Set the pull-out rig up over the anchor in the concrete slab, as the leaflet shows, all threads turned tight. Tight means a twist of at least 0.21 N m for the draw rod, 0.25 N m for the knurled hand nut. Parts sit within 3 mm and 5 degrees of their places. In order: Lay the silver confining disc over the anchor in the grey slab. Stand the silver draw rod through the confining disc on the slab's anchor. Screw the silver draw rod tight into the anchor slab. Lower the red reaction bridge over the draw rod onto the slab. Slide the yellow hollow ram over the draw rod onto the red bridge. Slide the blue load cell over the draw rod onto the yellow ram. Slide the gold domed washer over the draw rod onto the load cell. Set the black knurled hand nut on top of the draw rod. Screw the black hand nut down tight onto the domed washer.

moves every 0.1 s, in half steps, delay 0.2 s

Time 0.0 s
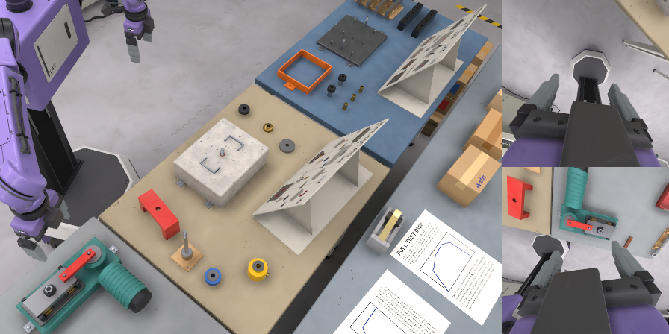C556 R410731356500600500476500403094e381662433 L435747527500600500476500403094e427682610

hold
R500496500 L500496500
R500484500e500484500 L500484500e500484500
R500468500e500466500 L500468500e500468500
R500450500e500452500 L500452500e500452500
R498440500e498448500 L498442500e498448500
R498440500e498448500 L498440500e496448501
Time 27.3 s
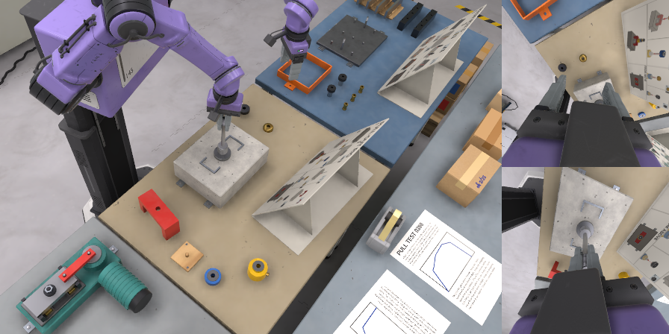C556 R503758461500600500597500476011e453641435 L551740506500600500527500404070e514667579

R498504502500622500500e502502500
R498504502500620500500e502502500
R498504502500620500500e502500502
R498504502500620500500e501500506
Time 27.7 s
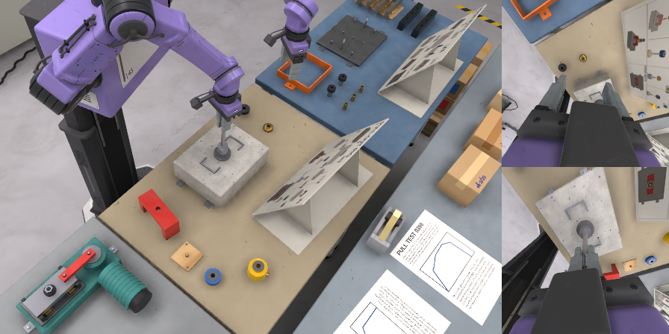C556 R503759461500600500553500415011e453641435 L551740506500600500527500404070e514668579

R498504502500620500500e500502502
R498504502500620500500e500502502
R498504502500622500500e501500504
R498504502500622500500e502500502
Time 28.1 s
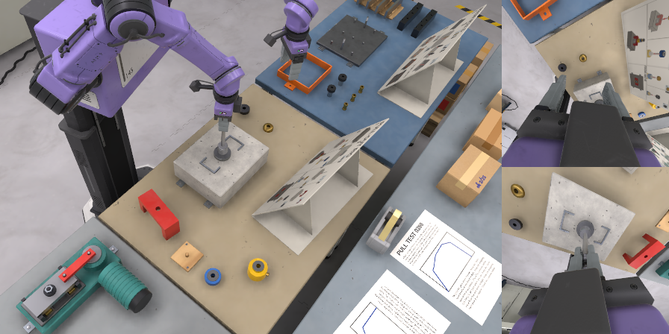C556 R503759461500600500480500402011e453641435 L551740506500600500527500404070e514667579

R498504502500622500500e502502500
R498504502500620500500e500502502
R498502502500616500500e499500506
R498502502500600500500e501500504
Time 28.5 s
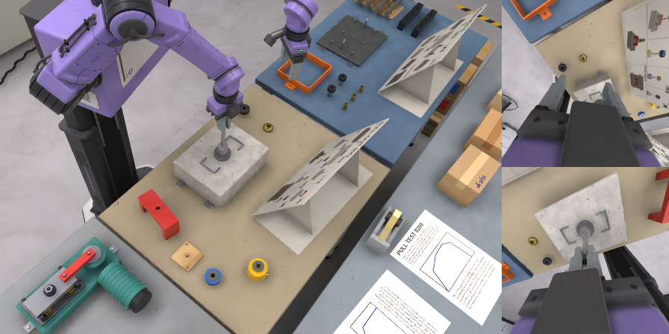C556 R503759461500600500418500443011e453641435 L551740506500600500527500404070e514667579

R498502502500576500500
R498502502500544500500e501500506
R498502502500520500500
hold
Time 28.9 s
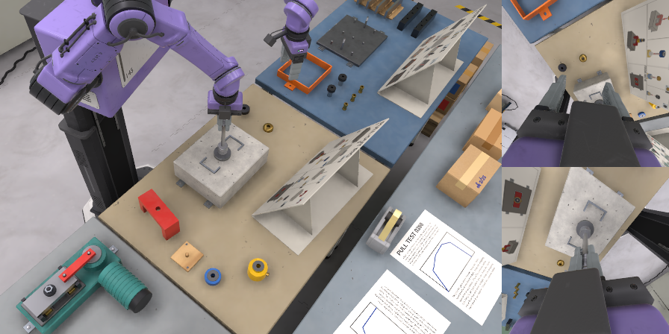C556 R503759461500600500400500504011e453641436 L551740506500600500527500404070e514667579

hold
hold
R498504502500500500512
hold
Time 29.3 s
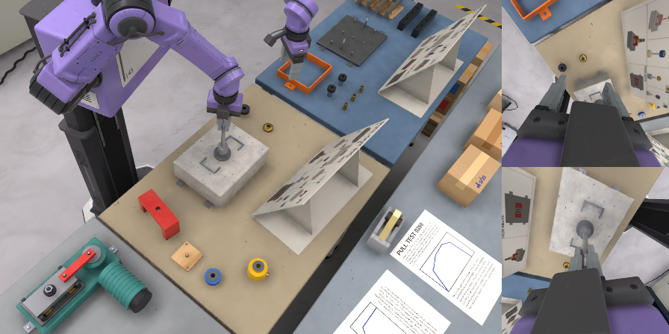C556 R503759461500600500401500513011e453641436 L551740506500600500527500404070e514667579

hold
hold
R500500498500488500500
R500500498500468500500
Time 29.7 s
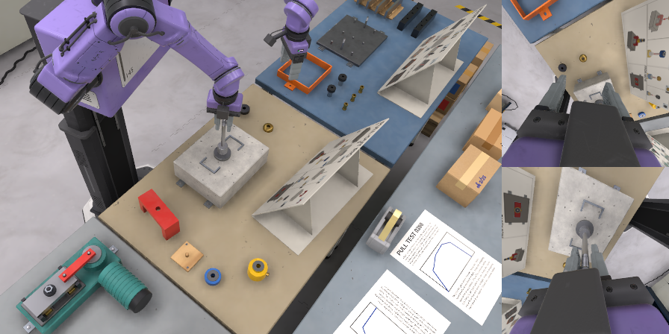C556 R502759461500600500401500513023e453641436 L551740507500600500527500404070e514667579

R500500500500438500500
R498500500500410500500e511512452
R498500500500390500500
R500500498500382500500
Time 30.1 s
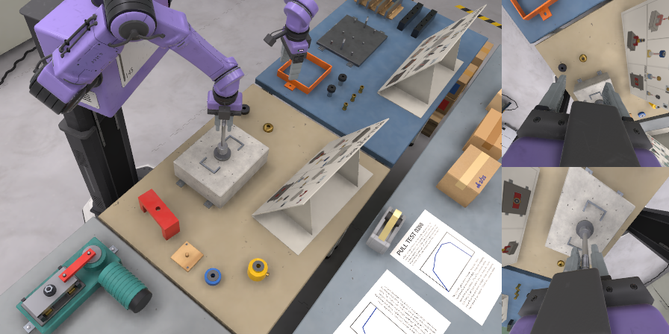C556 R502759461500600500400500494023e454641434 L551740507500600500527500404070e514667579

R500500498500380500500e516528435
R500500500500380500500
R500500500500380500500
R500500500500380500500e515538441
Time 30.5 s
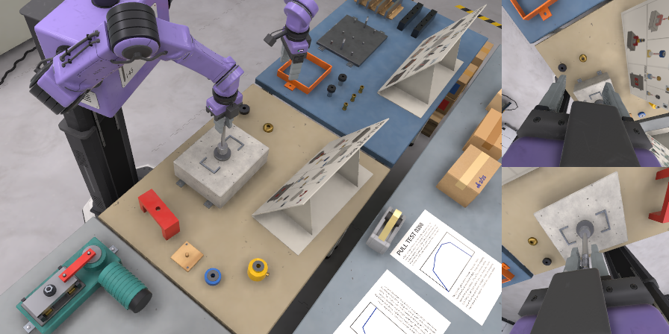C556 R502759461500600500430500429023e456645423 L551740506500600500527500404070e514667579

R500500500500378500500
R500500500500380500500e514546443
R500500500500380500500
R500500500500380500500
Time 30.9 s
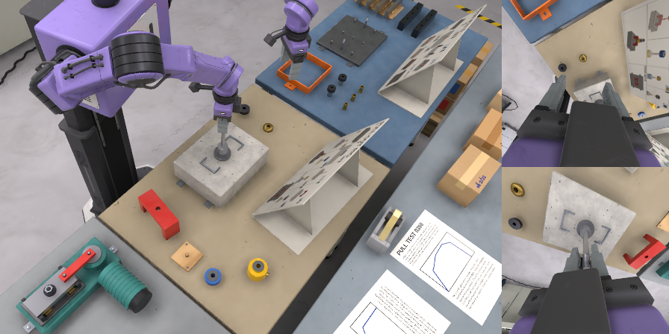C556 R502759461500600500500500400023e459652411 L551740507500600500527500404070e514667579

R500500500500378500500e508548458
R498500500500380500500
R500500500500380500500e508554462
R500500500500380500500
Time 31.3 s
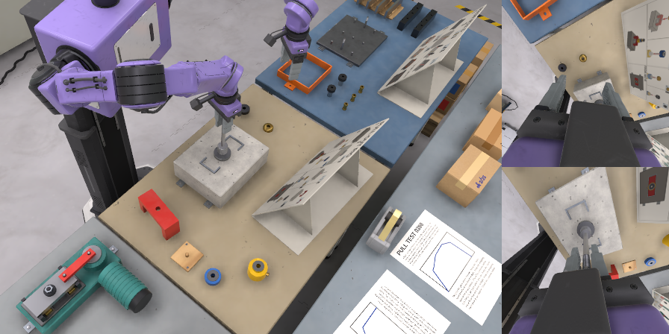C556 R502759461500600500570500429023e461660403 L551740506500600500527500404070e514667579

R500502500500380500500
R498502500500378500500e504546475
R498500500500378500500
R500500500500380500500e503548477
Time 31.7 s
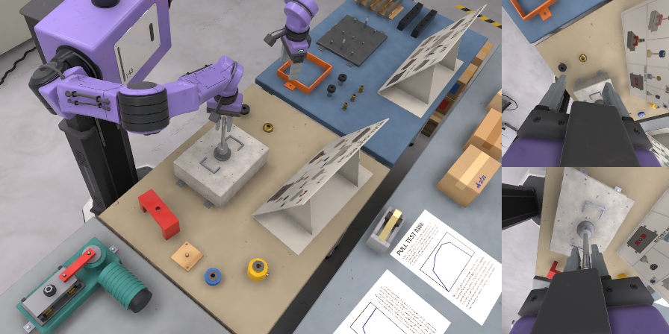C556 R502759461500600500600500498023e462669396 L551740506500600500527500404070e514667579

R500500500500380500500
R500500500500380500500e501546482
R500500500502378500500
R500500500502378500500e500548486
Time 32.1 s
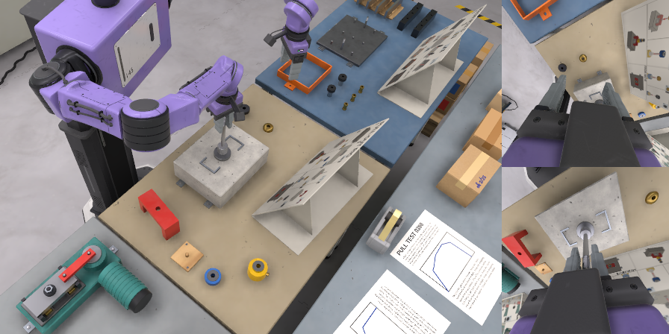C556 R502759461500600500573500569023e463677392 L551740506500600500527500404070e514667579

R500500500500380500500
R500500500500380500500e498542488
R500500500500392500500
R498502500500410500500
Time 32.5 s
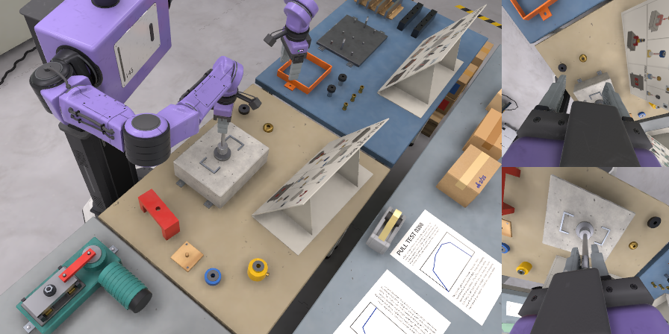C556 R502759461500600500503500600023e463685390 L551740506500600500527500404070e514667579

R500500500500440500500
R500500500500470500500
hold
hold
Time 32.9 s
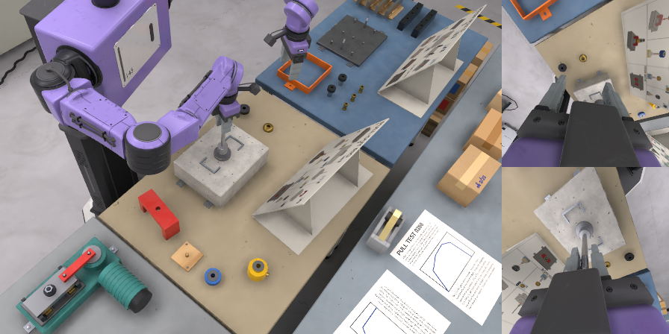C556 R502759461500600500447500585023e463691389 L551740506500600500527500404070e514667579

hold
R498500500500500500477
hold
hold
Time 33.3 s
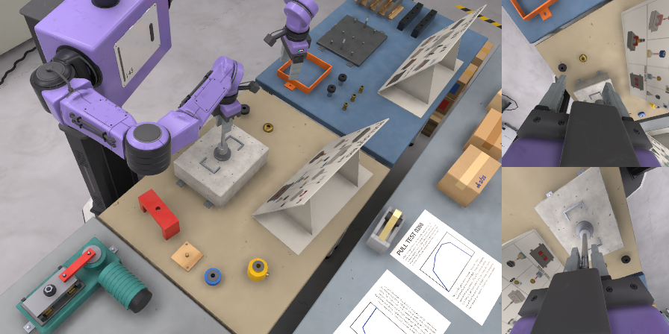C556 R502759461500600500443500582023e463691389 L551740506500600500527500404070e514667579

hold
R498500502502512500500e500506500
R498500502502532500500
R498500502500562500500
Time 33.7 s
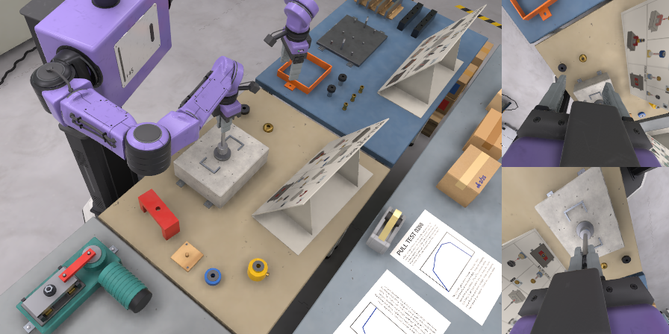C556 R503759461500600499444500583011e463691389 L552740506500600500527500404070e514667579

R498500502500592500500e501470506
R498500502500612500500
R498500502500620500500e499464506
R498500502500622500500
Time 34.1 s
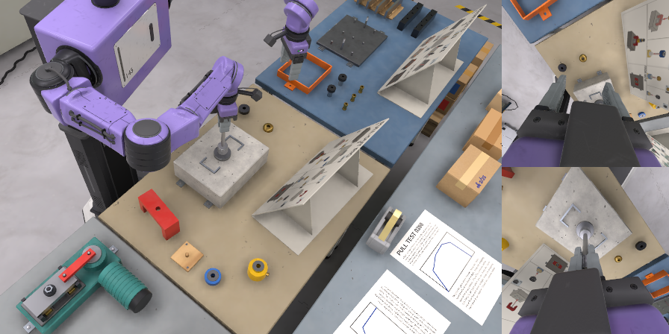C556 R503759461500600500483500599011e463688389 L551740506500600500527500404070e514667579

R498500502500622500500e500460512
R498500502500622500500
R498498500498620500500e498458516
R498498500498620500500
